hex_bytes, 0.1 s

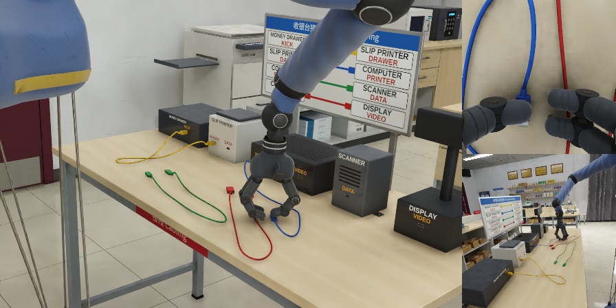R 117 615 1393, -3 100 0, -100 -3 -7, 14, tips 0 -19 158, 15 17 160, -15 17 160. Base. Camera 1426, 1 31 95, 100 -4 0

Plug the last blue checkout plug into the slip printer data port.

80C7E680C81D7FF800E73800800800800800800800800800800800800
